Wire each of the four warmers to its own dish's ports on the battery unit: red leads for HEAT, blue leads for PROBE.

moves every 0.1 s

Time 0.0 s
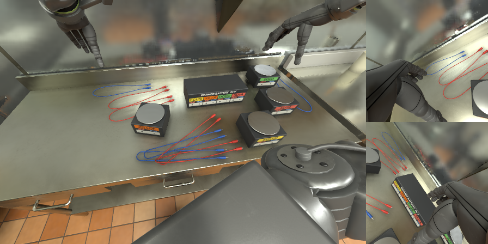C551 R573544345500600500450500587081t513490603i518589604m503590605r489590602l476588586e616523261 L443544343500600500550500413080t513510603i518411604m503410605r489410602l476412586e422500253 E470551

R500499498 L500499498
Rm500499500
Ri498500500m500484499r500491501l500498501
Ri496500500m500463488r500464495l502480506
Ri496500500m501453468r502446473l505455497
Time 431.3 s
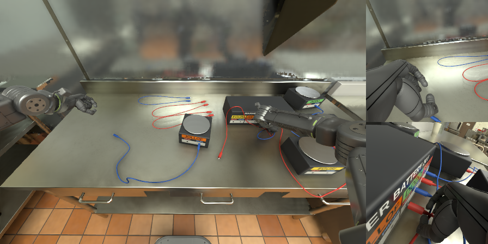C545 R616636371503593538600499494006t515527591i515553592m505537562r492534555l482533550e605562289 L413589356551584520533502406008t515475590i515446591m505464562r492466555l482467550e375549253 E500545

hold
hold
R500499498
hold
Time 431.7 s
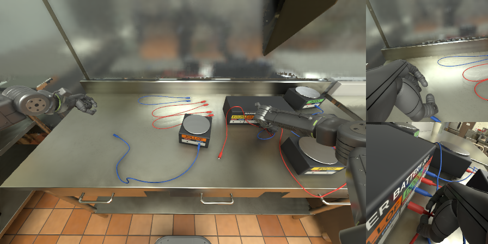C545 R616636370503593537600500494005t515527591i515552592m505537562r492534555l482533550e606562288 L413589356551584519533502406008t515475590i515446591m505464562r492466555l482467550e375549253 E500545

hold
R501501498t499502500i500497500
R501503498t500504500i501495500
hold
Rt500503500i501495500
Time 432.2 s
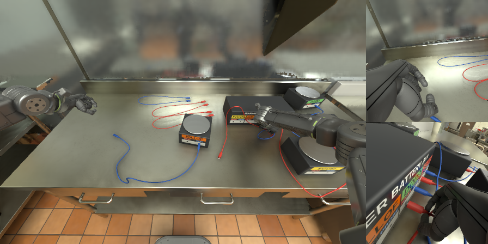C545 R616637370503593537600500494000t515530591i516549592m505537562r492534555l482533550e606563288 L413589356551584519533502406008t515475590i515446591m505464562r492466555l482467550e375549253 E500545

Rt500503500i500495500
Rt500503500i500499500
Rt500503498i500496498
Rt501507495i502492495m500500497r500500498l500500498
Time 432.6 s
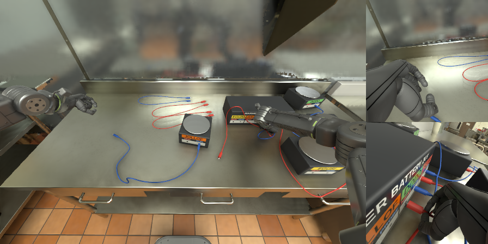C545 R616637370503593537600500494000t515531591i515547593m505537562r492534555l482533550e606563288 L413589356551584519533502406008t515475590i515446591m505464562r492466555l482467550e375549253 E500545

R500499502t501510494i502488493l501500498e494498506
R500498506r500500498
R500497509i501490494m500500497r500500498l501500498
R499498511r500500498
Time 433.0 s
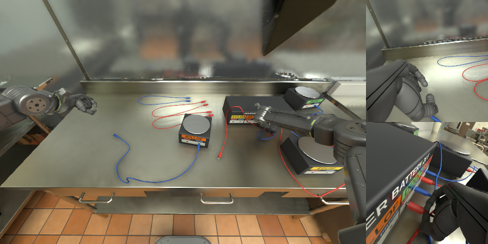C545 R616637371503593537600500494000t513532590i517545592m505537559r492534553l483533548e604562290 L413589356551584520533502406008t515475590i515446591m505464562r492466555l482467550e375549253 E500545

R498498510m500500497r500500498l500500498
R498499508m500500497r500500498l500500498
R498498503
R498498499m500500498r500500498l500501498
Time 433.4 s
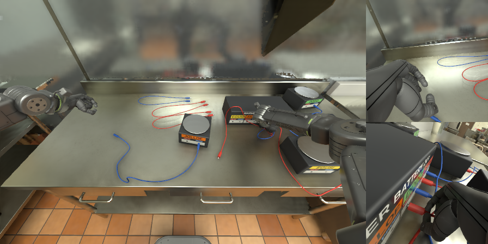C545 R616637373503593537600500494000t512532590i516545591m505537555r492534550l482533546e603563292 L413589356551584520533502406008t515475590i515446591m505464562r492466555l482467550e375549255 E500545

R498498498
Rm500501498r500501498l500501498
hold
hold
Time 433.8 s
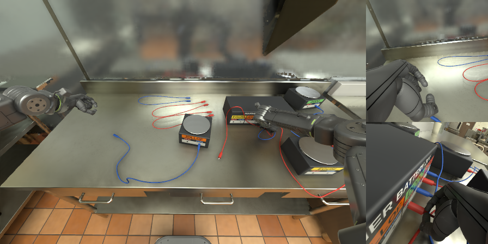C545 R616636371503593537600500494000t513532590i516545592m505538553r492535548l482534543e604562289 L413590356551584519533502406008t515475590i515446591m505464562r492466555l482467550e375549253 E500545

hold
Rr500501499l500501499
R499499500
R499500504
R499500509
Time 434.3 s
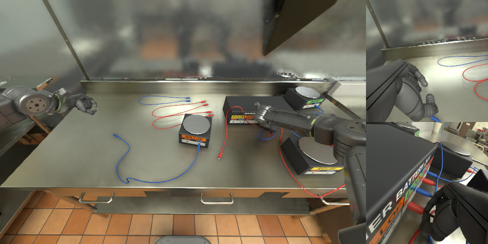C545 R616636371503593537600500494000t513532590i516545592m505538553r492536547l482535542e604562290 L413589356551584520533502406008t515475590i515446591m505464562r492466555l482467550e375549253 E500545

R499500509
hold
hold
hold
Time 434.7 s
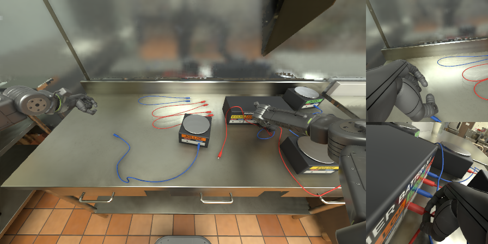C545 R616636374503593537600500494000t513532590i516545592m505538553r492536547l482535542e603563292 L413589356551584520533502406008t515475590i515446591m505464562r492466555l482467550e375549254 E500545

hold
R499500500
R499500495
R499500495
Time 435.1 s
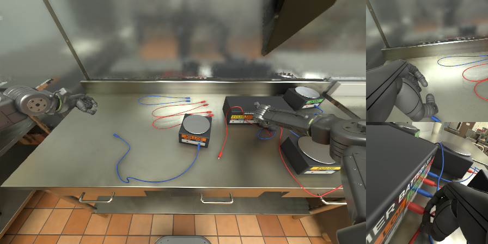C545 R616636372503593538600500494000t513532590i516545592m505538553r492536547l482535542e603563291 L413590356551584519533502406008t515475590i515446591m505464562r492466555l482467550e375549254 E500545

R499500495
hold
hold
hold
hold
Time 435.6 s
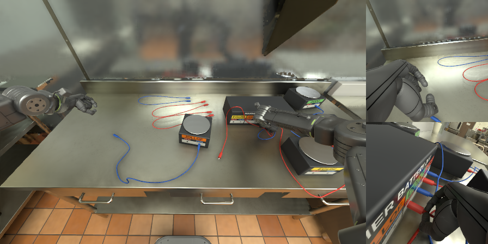C545 R616636371503593537600500494000t514532590i516545592m505538553r492536547l482535542e605562289 L413590355551584519533502406008t515475590i515446591m505464562r492466555l482467550e375549252 E500545

hold
R500499498t501506496i501495496m500499502r500500501l500500501
R501499498t501498499i500503499m500500505r500499503l500499503
Rt501492501i499509500m500499508r500498507l501498506
Rt500491501i499510501m500500504r500499504l500499504
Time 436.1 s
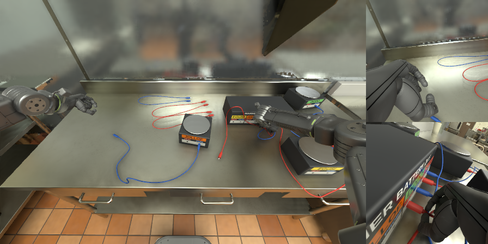C545 R616636371503593537600500494000t515530590i516548591m505537558r492534550l482534545e605562289 L413590355551584519533502406008t515475590i515446591m505464562r492466555l482467550e375549252 E500545

Ri499508501m500500502
Rt499497500m500500502r500500502l500500501
Rm500500503r500499502
Rr500499502l500500501
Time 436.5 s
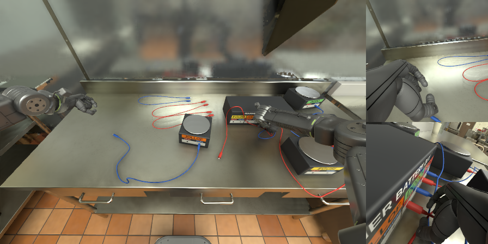C545 R616636371503593537600500494010t514523591i515555592m505537561r492534554l482533548e605562289 L413590356551584519533502406008t515475590i515446591m505464562r492466555l482467550e375549253 E500545

Rr500500502l500500501
Rl501499502
R500495497i499501500
R500490495
R500484491
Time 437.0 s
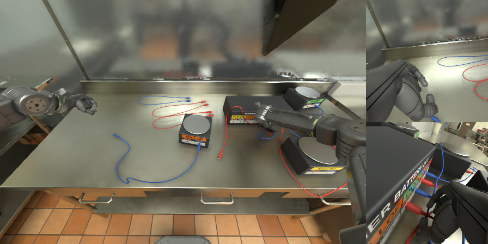C545 R616635371503593537600499494011t514523591i514556592m505537562r492534556l483532550e605562289 L413590356551584519533502406008t515475590i515446591m505464562r492466555l482467550e375549252 E500545

R500479488t501500500i500499500
R500475485
R500473486e513483488
R500479489
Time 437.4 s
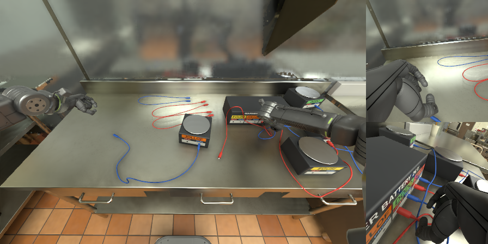C545 R616627367503593538600500494011t515523591i514556592m505537562r492534556l483532550e610557285 L413590356551584519533502406008t515475590i515446591m505464562r492466555l482467550e375549253 E500545

hold
hold
hold
hold
hold
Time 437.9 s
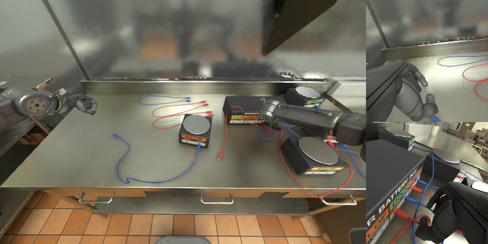C545 R616625366503593537600500494011t515523591i514556592m505537562r492534556l483532550e611555283 L413590356551584519533502406008t515475590i515446591m505464562r492466555l482467550e375549253 E500545

R499484499
R497468498500498500500
R486453495501491500500
R475447491501483500500
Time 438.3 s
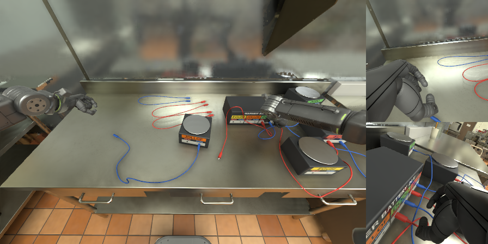C545 R614618365502593538600500497011t515523591i514556592m505537562r492534556l483532550e613552281 L413590356551584519533502406008t515475590i515446591m505464562r492466555l482467550e375549252 E500545

R462451487501475500500e517478476
R454459485501469501500
R448470483501465501500
R445480483501463501500
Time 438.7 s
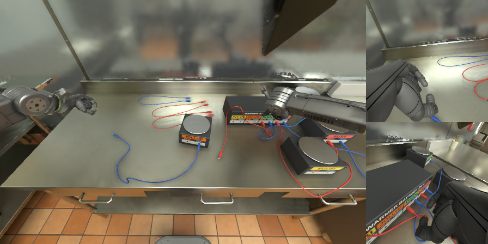C545 R603605363492592538598500521011t515523591i514556592m505537562r492534556l483532550e618547274 L413590356551584519533502406008t515475590i515446591m505464562r492466555l482467550e375549253 E500545

R443489483501462501500
R442494483501462501500e508499487
R442498483501462501500e506499490
R444499483501463502500e504499493
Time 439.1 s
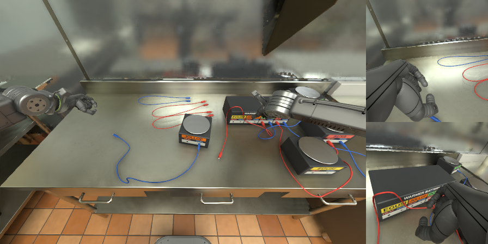C545 R583601357476592531578499562011t515523591i514556592m505537562r492534556l483532550e621546269 L413590356551584519533502406008t515475590i515446591m505464562r492466555l482467550e375549253 E500545

R451500485501467502500e502499496
R461500487501473502500
R475500491500482501500
hold
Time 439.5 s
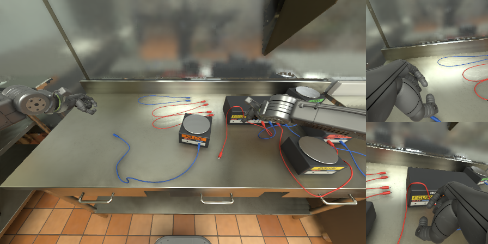C545 R569601353466591523555499583011t515523591i514556592m505537562r492534556l483532550e622546268 L413589356551584519533502406008t515475590i515446591m505464562r492466555l482467550e375549253 E500545

hold
hold
hold
R500500499
hold
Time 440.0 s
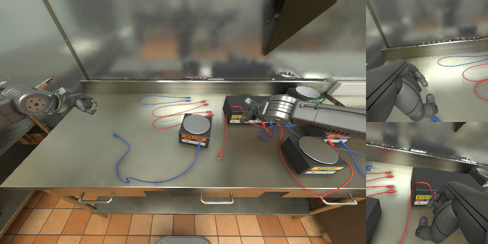C545 R568601353465591521552500585011t515523591i514556592m505537562r492534556l483532550e622546268 L413589356551584519533502406008t515475590i515446591m505464562r492466555l482467550e375549253 E500545

B499495504
B497486511
B495475520
B493466527
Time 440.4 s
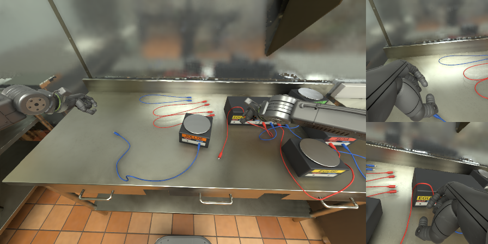C545 R568601352465591521552500585011t515523591i514556592m505537562r492534556l483532550e625546268 L413590356551584519533502406008t515475590i515446591m505464562r492466555l482467550e378549251 E500545

B492457534
B490449541
B489443546
B489438550
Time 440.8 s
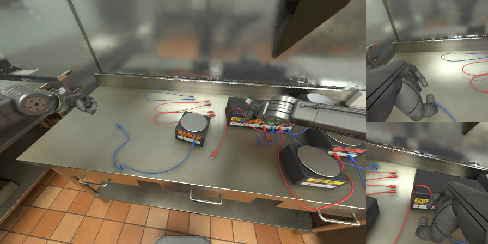C545 R568601353465591521552500585011t515523591i514556592m505537562r492534556l483532550e622546268 L413589356551584519533502406008t515475590i515446591m505464562r492466555l482467550e376549253 E500545

B489434553
B488432554
B488432554
B488433554
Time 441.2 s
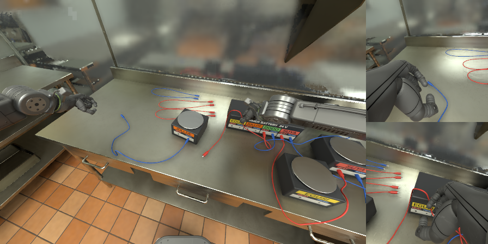C545 R568601353465591521552500585011t515523591i514556592m505537562r492534556l483532550e622546269 L413589356551584520533502406008t515475590i515446591m505464562r492466555l482467550e375549253 E500545

B489435552
B489440548
B490446543
B491454537
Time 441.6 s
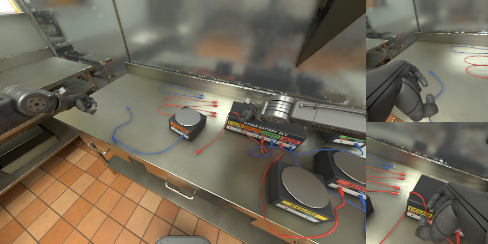C545 R567601353465591521552500585011t515523591i514556592m505537562r492534556l483532550e621546269 L413589356550584520533502406008t515475590i515446591m505464562r492466555l482467550e374549253 E500545

B493462531
B494471523
B496481515
B498491507
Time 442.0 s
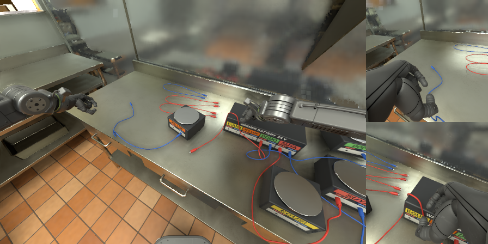C545 R567601353465591521552500585011t515523591i514556592m505537562r492534556l483532550e621546269 L412589356550584520533502406008t515475590i515446591m505464562r492466555l482467550e375549252 E500545

hold
hold
hold
hold
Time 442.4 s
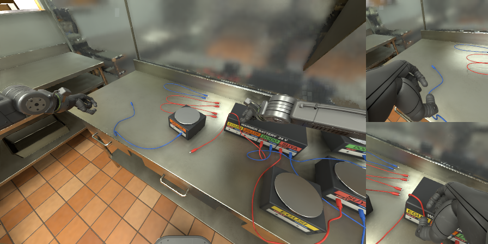C545 R568601353465591521552500585011t515523591i514556592m505537562r492534556l483532550e622546268 L413589356551584519533502406008t515475590i515446591m505464562r492466555l482467550e376549253 E500545

hold
hold
hold
hold
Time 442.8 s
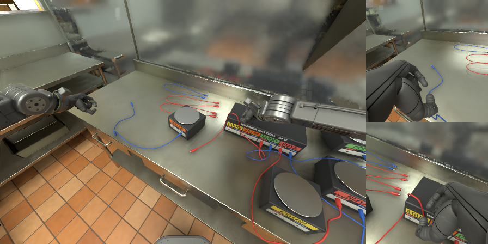C545 R567601353465591521552500585011t515523591i514556592m505537562r492534556l483532550e621546268 L413589356551584520533502406008t515475590i515446591m505464562r492466555l482467550e375549253 E500545

R487499495500492500500
R473499491500482501500
R456499487501471501500
R445500484501464502500
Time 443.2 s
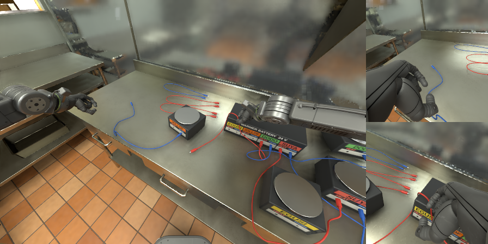C545 R563601351463591518543500590011t515523591i514556592m505537562r492534556l483532550e621546269 L413589356551584519533502406008t515475590i515446591m505464562r492466555l482467550e375549253 E500545

R438501483501459502500e489494517
R435503482500458503500e484492523
R434510482500457503500e477492530
R435519482500458503500e472496535
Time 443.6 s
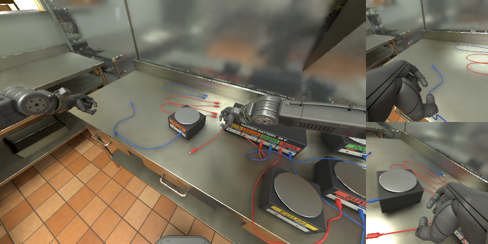C545 R541603345457590497496501600011t515523591i514556592m505537562r492534556l483532550e617544275 L413589356551584519533502406008t515475590i515446591m505464562r492466555l482467550e375549253 E500545

R439535483500460503500
R446548485500465502500
R461560489500475502500
R477565492501485502500
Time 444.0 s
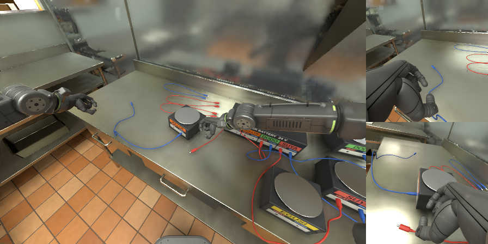C545 R523615340460589480457501590011t515523591i514556592m505537562r492534556l483532550e607547287 L413589356551584519533502406008t515475590i515446591m505464562r492466555l482467550e375549253 E500545

R490559495501492501500
R497548497e489533509
R500531498e494525504
Re498515501
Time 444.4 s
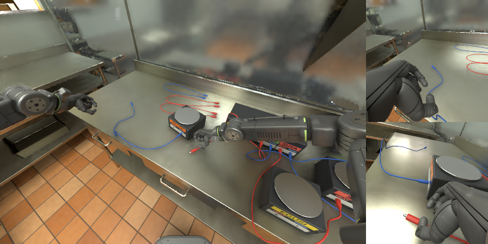C545 R520632339461589477451500587011t515523591i514556592m505537562r492534556l483532550e603558291 L413590356551584520533502406008t515475590i515446591m505464562r492466555l482467550e375549252 E500545

hold
hold
hold
hold
R496505496
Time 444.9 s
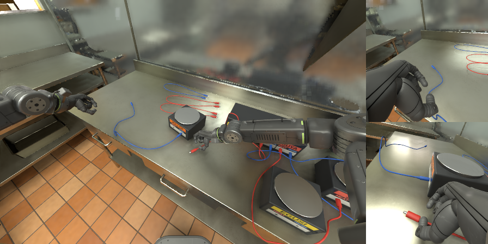C545 R520634339461589478451500587011t515523591i514556592m505537562r492534556l483532550e603559291 L413589356551584519533502406008t515475590i515446591m505464562r492466555l482467550e375549253 E500545

R492511494
R490517493
R492520494
R495519496
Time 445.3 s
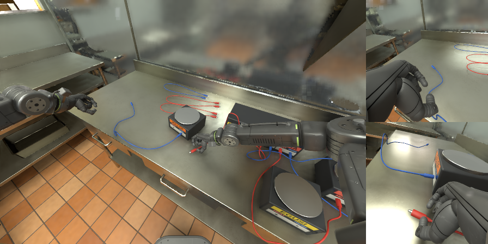C545 R518638338461589478451500587011t515523591i514556592m505537562r492534556l483532550e602563292 L413589356551584519533502406008t515475590i515446591m505464562r492466555l482467550e375549253 E500545

R498516497
hold
R500505498
hold
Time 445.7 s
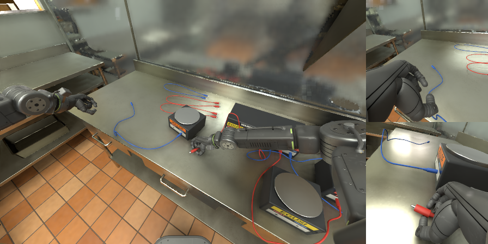C545 R517642338461589478451500587010t515523591i514555592m505537562r492534556l483532550e601566292 L413589356551584519533502406008t515475590i515446591m505464562r492466555l482467550e375549253 E500545

hold
hold
Rt499502500i500497500
Rt500504500i501495500
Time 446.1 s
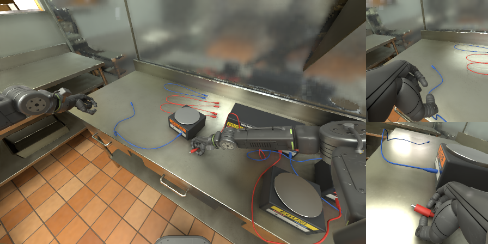C545 R517642338461589478451500587010t515523590i515555591m505537562r492534556l483532550e601566292 L413589356551584519533502406008t515475590i515446591m505464562r492466555l482467550e375549253 E500545

R501500499
R501500499t500504500i501495500
Ri500495500
Rt499499500i499499500
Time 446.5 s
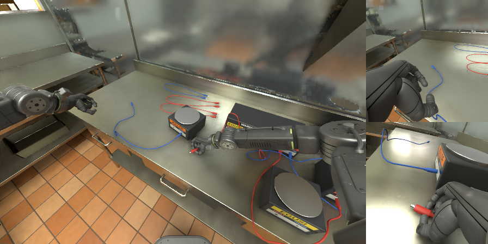C545 R517642338461589478451500587004t515527590i515550592m505537562r492534556l483532550e601566292 L413589356551584519533502406008t515475590i515446591m505464562r492466555l482467550e375549253 E500545

Rt499501499i500497499r500500499l500501499
Rt500506497i501493496m500500497r500500497l500500498
Rt501509496i502491495
Rt501507497i502493496l500500498
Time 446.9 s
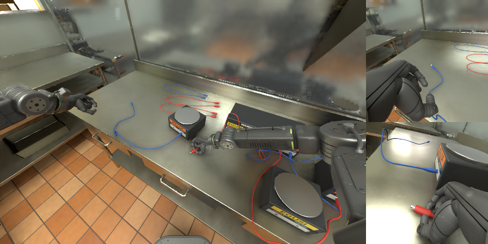C545 R517642338461589478451500587003t515527590i515548591m505537560r492534554l482533549e601566292 L413589356551584519533502406008t515475590i515446591m505464562r492466555l482467550e375549253 E500545

Rt500504499i500496499m500500497r500500498l501500498
R500497498t500503499i500497499r500500498
R500493498m500500497r499500498l500500498
R500486498m500500497r499500498
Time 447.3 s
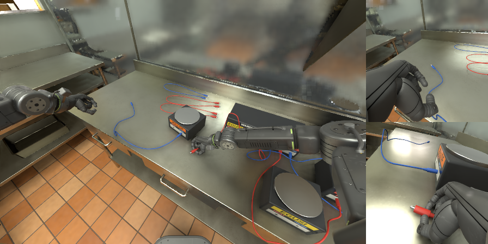C545 R517642337461589478451500587003t515527590i515548592m505537557r492534551l483533546e601566292 L413589356551584519533502406008t515475590i515446591m505464562r492466555l482467550e375549253 E500545

R501480499
R501473499e502481501
R500470499r500501499l500501499
R500476498
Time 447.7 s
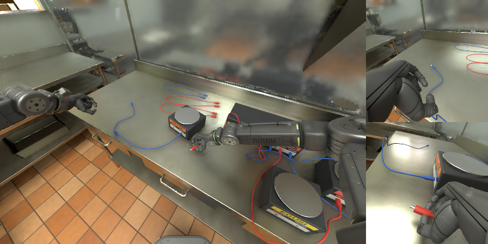C545 R517634338461589478451500587003t515527590i515548592m505537555r491534550l482533545e602561292 L413589356551584519533502406008t515475590i515446591m505464562r492466555l482467550e375549253 E500545

hold
hold
hold
hold
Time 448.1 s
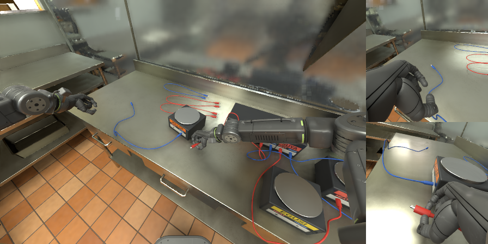C545 R517631337461589478451500587003t515527590i515548592m505537555r492534549l482534545e603559291 L413589356551584519533502406008t515475590i515446591m505464562r492466555l482467550e375549253 E500545

hold
R501480499
R502460500500501500500
R511440503500507500500
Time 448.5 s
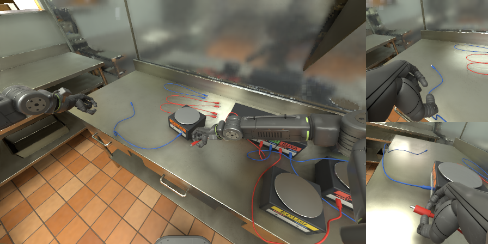C545 R517626338461589478451500587003t515527590i515548592m505537555r492534549l482534545e604556291 L413589356551584519533502406008t515475590i515446591m505464562r492466555l482467550e375549252 E500545

R522432505499513499500t501504499i501496498r500501499e519465481
R531440508499518499500t501505498i501495497l500501499
R533455509498520499500t501506498i501494497m500501499r500501498
R526474507499516499500t501507497l500501499
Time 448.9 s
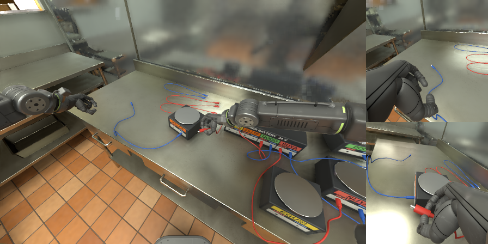C545 R526606341458589485469502595003t515527590i516548591m505538554r492535548l482535544e610547284 L413589356551584520533502406008t515475590i515446591m505464562r492466555l482467550e375549253 E500545

Rt500508497i501493497m500501498r500501499
Rt500507497i501494497r500501499l500500499
Rt500504498i501496498
Rt501503499i501497498m500499501
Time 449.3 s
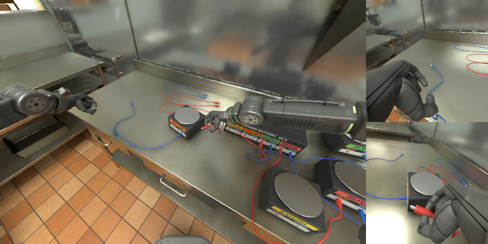C545 R528605342458590487474502597003t514527590i515548592m505538553r492536547l481535543e612545282 L413589356551584519533502406008t515475590i515446591m505464562r492466555l482467550e375549253 E500545

Rr500500501l501500501
Rr500499501
Rm500500501 B498493492
B493480477
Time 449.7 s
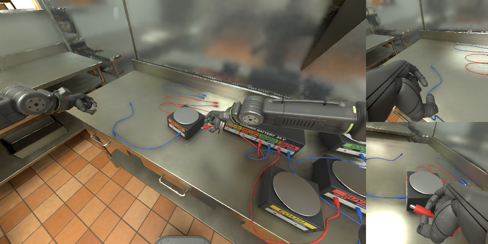C545 R529604341458590487474502597003t515527590i516548591m505537554r492535548l482535544e613545282 L413590356551584519533502406008t515475590i515446591m505464562r492466555l482467550e376549251 E500545

B488465461
B483454448
B481448441
B480448441
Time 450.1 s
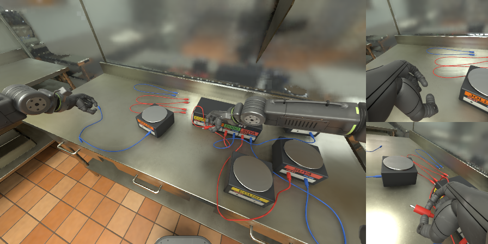C545 R529605341457590487474502597003t515527590i516548591m505537554r492535548l482535544e608546284 L413588355550584519533502406008t515475590i515446591m505464562r492466555l482467550e371549250 E500545

B482453447
B486462458
B492476473
hold
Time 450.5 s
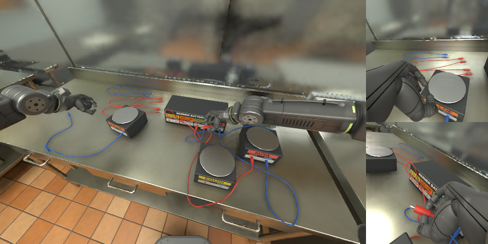C545 R527604342457590487474502597003t515527590i516548591m505537554r492535548l482535544e609545283 L412588356550584520533502406008t515475590i515446591m505464562r492466555l482467550e372549253 E500545

hold
hold
hold
hold
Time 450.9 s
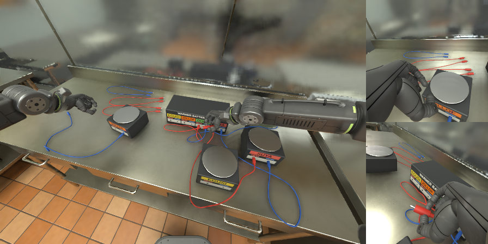C545 R529605341458590487474502597003t515527590i516548591m505537554r492535548l482535544e613545281 L413590356551584519533502406008t515475590i515446591m505464562r492466555l482467550e376549252 E500545

hold
hold
hold
hold
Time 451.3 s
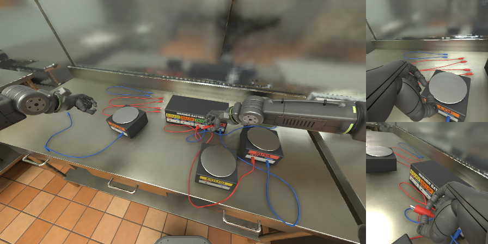C545 R528605342458590487474502597003t515527590i516548591m505537554r492535548l482535544e612545282 L413589356551584519533502406008t515475590i515446591m505464562r492466555l482467550e375549253 E500545

hold
hold
hold
R513495503500507500500
